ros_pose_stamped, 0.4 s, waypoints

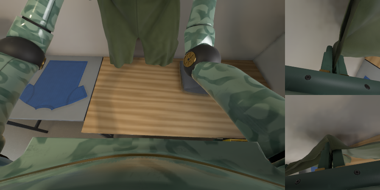R 729 -101 1266, 73 37 -58, -3 -82 -57, 4. L 736 199 1265, 82 -9 -56, -56 -3 -83, 4. Base. Camera 104 1 1454, 49 1 -87, 2 -100 0
right_pose: {position: {x: 0.7288, y: -0.1013, z: 1.2657}, orientation: {x: -0.879, y: 0.130, z: -0.373, w: 0.268}}
right_gripper: {position: 0.0044}
left_pose: {position: {x: 0.7357, y: 0.1995, z: 1.2651}, orientation: {x: -0.618, y: 0.631, z: -0.364, w: 0.297}}
left_gripper: {position: 0.0038}
base: {forward: 0.0000, left: 0.0000, turn_left: 0.000}

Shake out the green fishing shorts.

right_pose: {position: {x: 0.6833, y: -0.1008, z: 1.2091}, orientation: {x: -0.898, y: 0.092, z: -0.353, w: 0.246}}
right_gripper: {position: 0.0065}
left_pose: {position: {x: 0.6908, y: 0.2010, z: 1.2110}, orientation: {x: -0.617, y: 0.631, z: -0.364, w: 0.297}}
left_gripper: {position: 0.0058}
